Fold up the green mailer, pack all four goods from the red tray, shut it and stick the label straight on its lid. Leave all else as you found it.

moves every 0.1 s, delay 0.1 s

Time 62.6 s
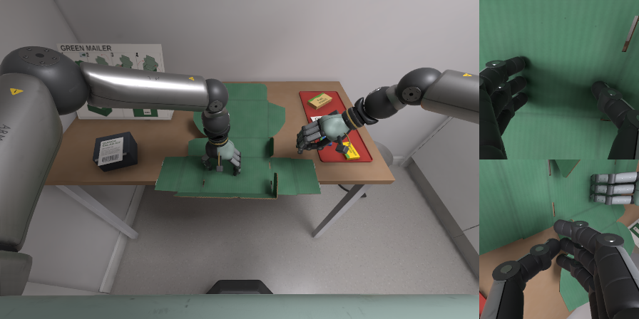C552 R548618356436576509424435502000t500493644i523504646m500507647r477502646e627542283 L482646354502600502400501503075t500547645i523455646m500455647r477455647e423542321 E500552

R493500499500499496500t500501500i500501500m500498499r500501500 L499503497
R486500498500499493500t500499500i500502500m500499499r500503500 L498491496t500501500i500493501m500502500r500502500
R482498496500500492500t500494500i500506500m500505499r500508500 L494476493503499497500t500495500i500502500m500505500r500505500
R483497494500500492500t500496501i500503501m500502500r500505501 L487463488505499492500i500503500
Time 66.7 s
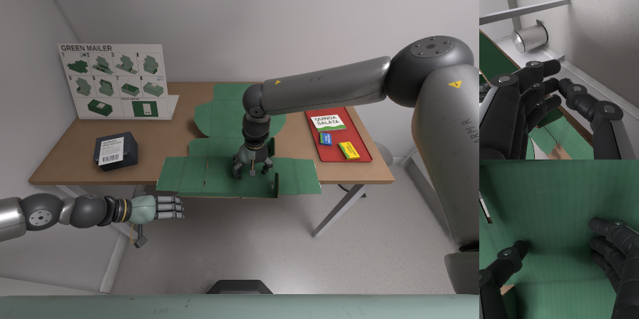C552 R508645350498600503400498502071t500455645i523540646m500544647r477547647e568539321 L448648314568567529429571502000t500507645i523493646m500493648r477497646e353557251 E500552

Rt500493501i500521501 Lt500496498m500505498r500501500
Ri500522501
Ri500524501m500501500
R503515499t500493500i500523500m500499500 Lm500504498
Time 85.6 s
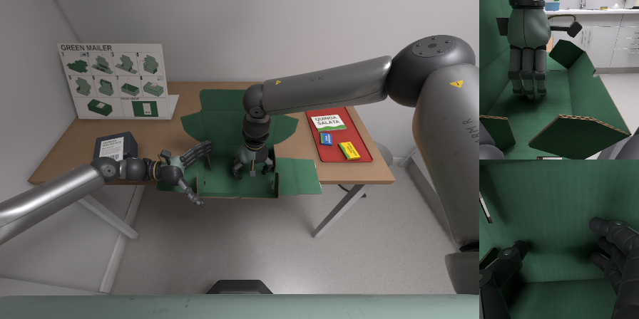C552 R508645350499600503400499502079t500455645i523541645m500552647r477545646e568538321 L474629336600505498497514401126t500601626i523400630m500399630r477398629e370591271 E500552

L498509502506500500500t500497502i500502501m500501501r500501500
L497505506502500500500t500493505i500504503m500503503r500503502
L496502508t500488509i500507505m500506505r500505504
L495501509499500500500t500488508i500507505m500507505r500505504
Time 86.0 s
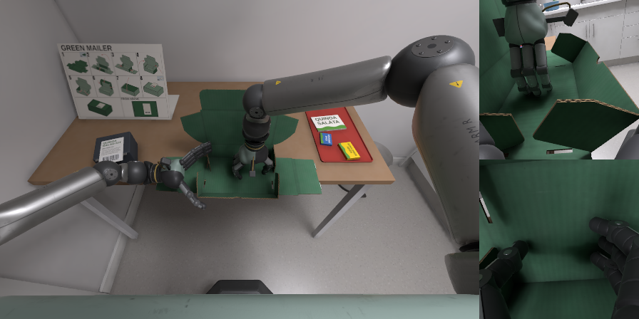C552 R508645350499600503400499502079t500455645i523541645m500552647r477545646e568538321 L473631338600505499498525403126t500597629i523403632m500401632r477402632e371591273 E500552

L497503507t500485509i500508505m500508505r500507505
L500504505t500491505i500505502m500505502r500504502
L503504503t500497502
L504506502496500500500t500501501i500503501m500503501r500503501
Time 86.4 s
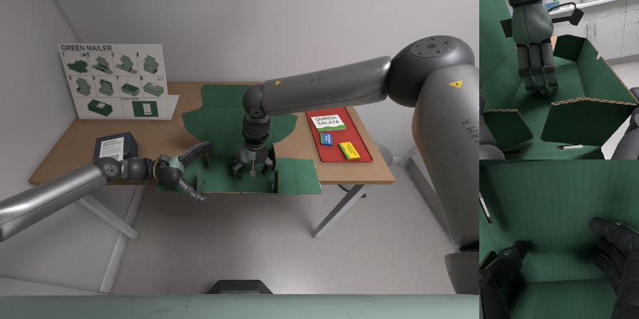C552 R508645350499600503400499502079t500455645i523541645m500552647r477545646e568538321 L472631340600504499498527404126t500584637i523411637m500410637r477409636e372591274 E500552

L503508502t500502500
L502510502495500501500i500501501
L501512502t500501500
L500514502494499500500t500501500r500499499
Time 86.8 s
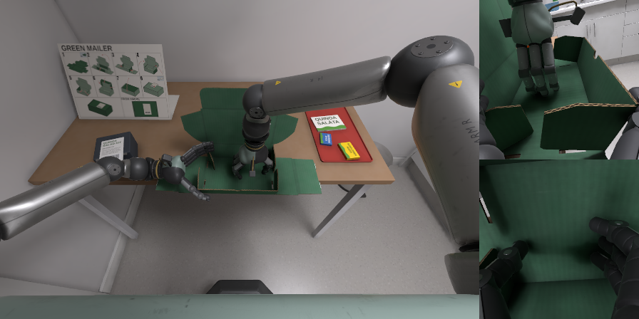C552 R508645350499600503400499502079t500455645i523541645m500552647r477545646e568539321 L474632341600504498497527404126t500587637i523413638m500412638r477412638e373591276 E500552

Lt500501500
L497513501t500501500
L497512501m500499500
hold
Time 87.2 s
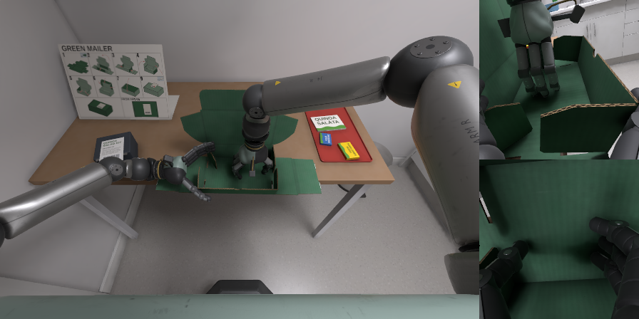C552 R508645351499600503400499502079t500455645i523541645m500553647r477545646e568539321 L474632341600504498497529404126t500589636i523413638m500412638r477411637e373592276 E500552

L497512501491499501500m500501500
R503509498 Lm500501500
R503499498
R503486497e502488498
R503470496502500501500t500498500i500503500m500493500e513477494
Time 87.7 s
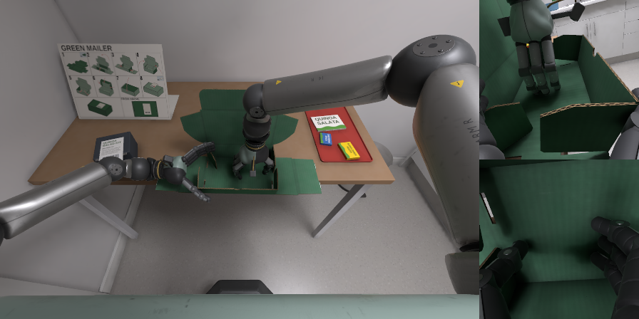C552 R509643349500600503400500502080t500454645i523544647m500552647r477545646e568536320 L474632341600504498497530405126t500590636i523413638m500412638r477411637e373592275 E500552

R505459493503500504500i500501500e523474491
R506467493
R504485497500500502500 Lt500504496i500491495m500491495r500492496
Lt500505496i500496498m500497499r500498500
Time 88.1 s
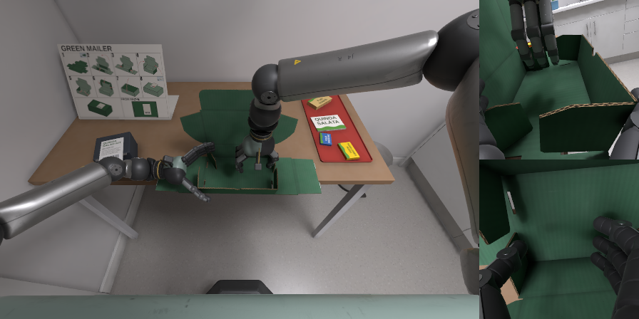C552 R510630347495600506400495502075t500453645i523545647m500546647r477545646e576529318 L474633341600504498497529404126t500590636i523411637m500410637r477410636e372592276 E500552

Lt500507494i500493495m500493496r500494496
hold
Lt500501499i500500499m500500499r500497497
R500500500 L500500500500500500500t500502498i500498499m500498499r500494496
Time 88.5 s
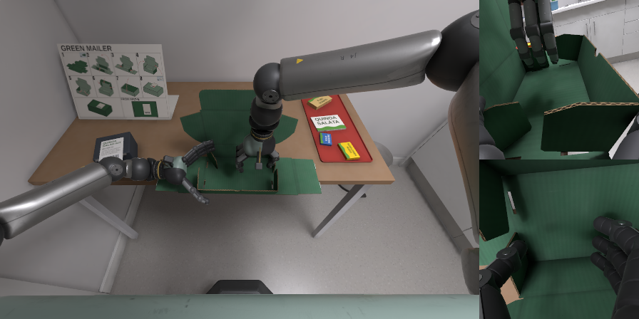C552 R510631347495600506400495502075t500453645i523545647m500546647r477545646e576529317 L474633340600504498497529404126t500596631i523405633m500405634r477408636e373592275 E500552

Lr500493495
Lr500494496
Lm500500499
hold
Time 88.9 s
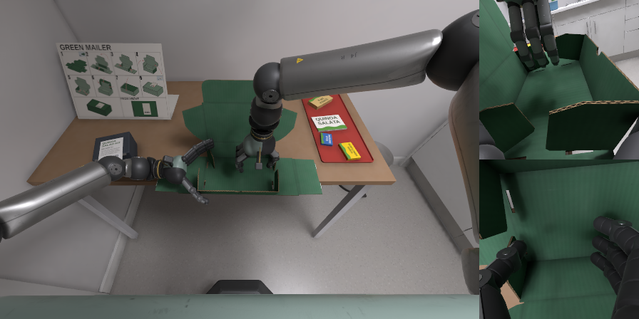C553 R510630346495600505400495502075t500453645i523545647m500546647r477545646e576529316 L474632340600505498496532405126t500597630i523403632m500403633r477402631e373591274 E500552

Lt500501500
Lr500500499
R503490498501500502500 L500506499r500501500
R506475494501500504500t500499500i500501500m500501500r500501500 L500514499
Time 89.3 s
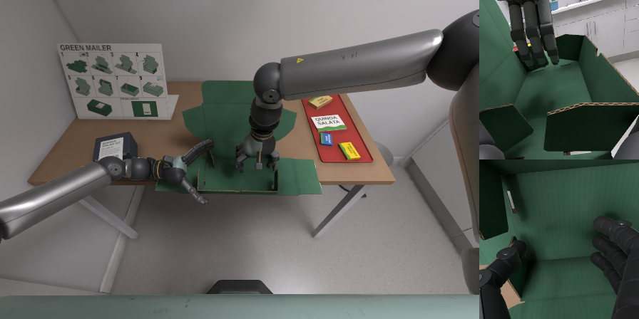C553 R511629346494600506400494502075t500453645i523545647m500546647r477545646e578528316 L474632340600504498497531405126t500598630i523403632m500405633r477403632e373591274 E500552

R516469491502501507500t500495500i500504500m500504500r500505500 L501516498
R529476489503501510500t500492500i500508500m500508500r500508500 L500514498
R541486489503501511500t500489500i500510500m500510500r500511500
R549493488503501512500t500488500i500511500m500511500r500511500e570509459
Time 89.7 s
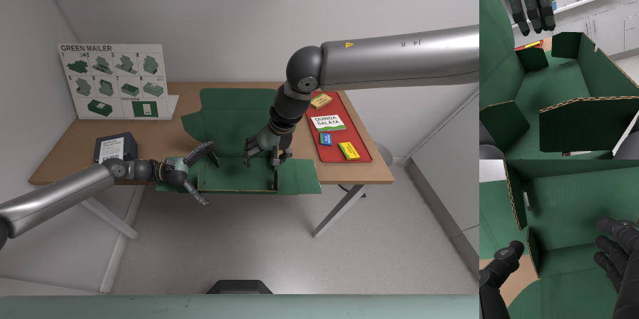C552 R521618343482598511402481503088t500447645i523552647m500553647r477552647e599526307 L475634340600504497496535407126t500598630i523403632m500405633r477404632e374592276 E500552

R551495487504501513500t500487500i500511500m500511500r500511500e571514449
R550496486504501513500t500487500i500511500m500511500r500511500e566520442 L496509500
R549500487504501513500i500511500m500511500r500511500e558526437
R549505488503501513500t500492500
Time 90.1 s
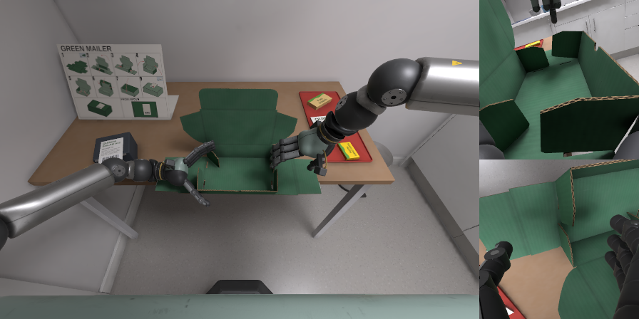C552 R542617337463591517407462502116t500433645i523567647m500567647r477567647e627534282 L475634340600504497496536407126t500598630i523403632m500405633r477404632e373592276 E500552

R547513489503501514500
R545521490502502515500
R545527490502502516500
R543528490502502516500 Lr500498498
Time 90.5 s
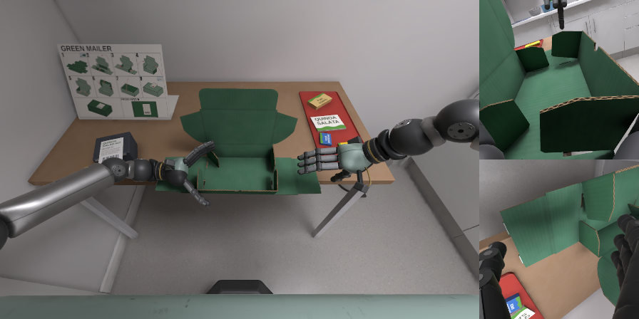C552 R562624333444580522418442502125t500428645i523570647m500570647r477570647e640548255 L475634340600505497496536407126t500598630i523403632m500405633r477404632e373592276 E500552

R543530490502502516500
R542529491502502515500
R542529491502502515500
R542529491503502516500 Lr500497498
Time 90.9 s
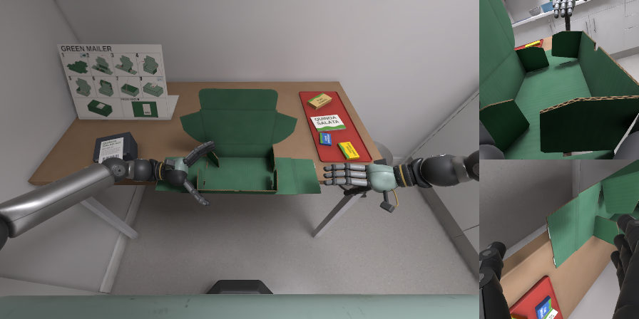C552 R580637329427564526434425502125t500427645i523570647m500570647r477570647e642553242 L475634340600504497496536407126t500598630i523403632m500405633r477404633e373592277 E500552

R531522492502501512500
R514509496
R500500500
hold
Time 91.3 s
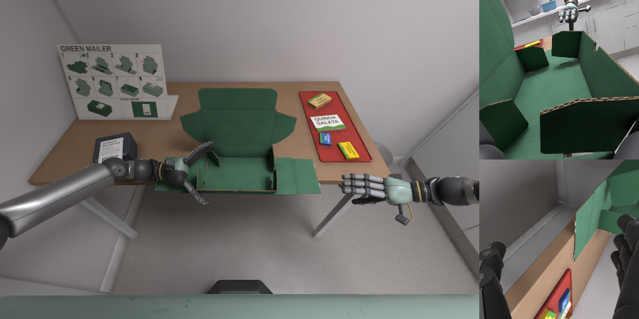C552 R589642326421555528443418501125t500427645i523570647m500570647r477570647e642554242 L475634340600504497496536407126t500598630i523403632m500405633r477402631e373592276 E500552

hold
Lr500500499
hold
R499499501
